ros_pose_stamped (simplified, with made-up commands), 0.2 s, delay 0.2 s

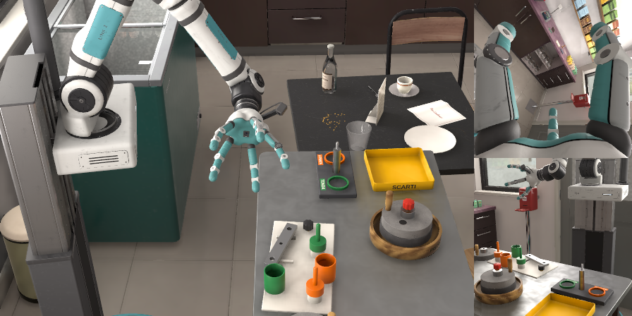R 423 -306 416, -14 -96 -24, -99 13 9, 158, tips 0 -89 147, 85 -28 147, 52 72 147, -52 72 147, -85 -28 147. Base. Camera 282 -1619 1340, 8 82 -57, 99 -12 -4
pose: {position: {x: 0.4226, y: -0.3059, z: 0.4156}, orientation: {x: 0.538, y: -0.573, z: 0.382, w: 0.486}}
gripper: {position: 0.1581}
thumb: {thumb_x: 0.0000, thumb_y: -0.0894, thumb_z: 0.1467}
index: {index_x: 0.0849, index_y: -0.0277, index_z: 0.1467}
middle: {middle_x: 0.0525, middle_y: 0.0723, middle_z: 0.1468}
ring: {ring_x: -0.0525, ring_y: 0.0722, ring_z: 0.1468}
little: {little_x: -0.0849, little_y: -0.0277, little_z: 0.1468}
base: {forward: 0.0000, left: 0.0000, turn_left: 0.000}

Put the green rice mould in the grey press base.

pose: {position: {x: 0.4255, y: -0.3028, z: 0.3746}, orientation: {x: 0.552, y: -0.642, z: 0.352, w: 0.399}}
gripper: {position: 0.1355}
thumb: {thumb_x: 0.0000, thumb_y: -0.0754, thumb_z: 0.1469}
index: {index_x: 0.0701, index_y: -0.0229, index_z: 0.1470}
middle: {middle_x: 0.0436, middle_y: 0.0602, middle_z: 0.1470}
ring: {ring_x: -0.0436, ring_y: 0.0602, ring_z: 0.1470}
little: {little_x: -0.0701, little_y: -0.0229, little_z: 0.1470}
base: {forward: -0.0001, left: -0.0002, turn_left: 0.000}
